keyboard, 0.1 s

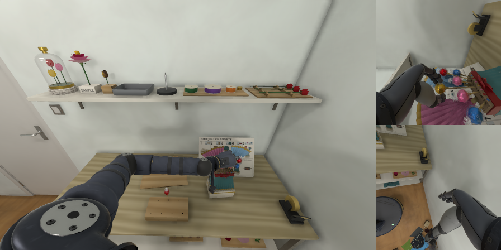R 472 403 -71, -32 91 -28, 69 42 59, 96, tips 15 -12 123, 21 106 124, 4 106 125, -13 107 122, -28 104 102. L 215 516 483, 25 57 78, -96 26 11, 30, tips 14 -24 124, 24 -67 125, 6 -71 125, -10 -42 56, -22 -42 51. Base. Head 34 32. Camera 846, 0 52 85, 100 0 0

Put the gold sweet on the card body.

L> z4
